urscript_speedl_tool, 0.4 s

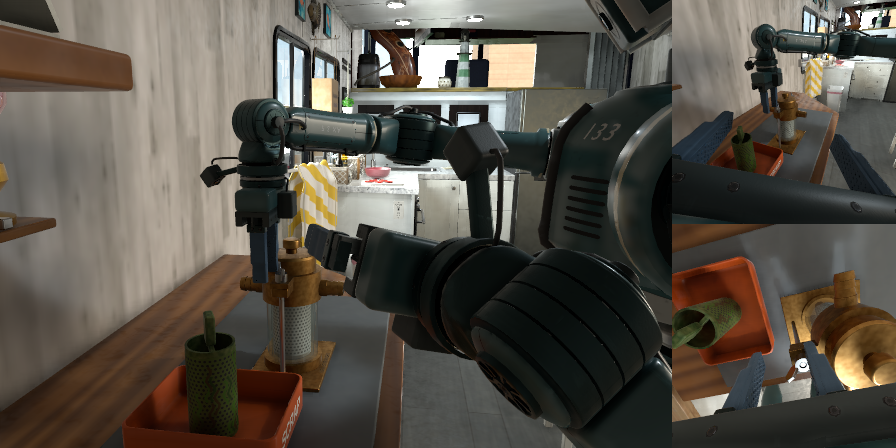R -101 210 703, 1 100 0, 14 0 99, 45. L 40 108 410, -29 7 95, 93 26 26, 110. Base. Camera 1316, 0 20 98, 100 0 0

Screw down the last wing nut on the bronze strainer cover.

speedl(in_tool([-0.030, 0.016, -0.010, -0.01, 0.00, 0.00]), a=5) # right
rq_move(176) # right
speedl(in_tool([0.000, 0.000, 0.000, 0.00, 0.00, 0.00]), a=5) # left
rq_move(0) # left
set_base([0.000, 0.000, 0.000])
